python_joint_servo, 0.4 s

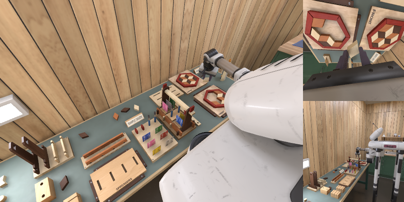R joints 89 103 -96 76 -92 77 -122, 650 -541 166, 12 -32 -94, 94 35 0, 33. Torso joints 671. Base. Camera 185 235 809, 58 -38 -72, -57 -82 -4
arm.servo_j([1.552, 1.806, -1.673, 1.329, -1.614, 1.339, -2.133])
arm.gripper.move(0.033)
torso.move(0.671)
base.move(0.000, 0.000, 0.000)

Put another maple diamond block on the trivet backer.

arm.servo_j([1.661, 1.687, -1.733, 1.356, -1.673, 1.189, -2.338])
arm.gripper.move(0.023)
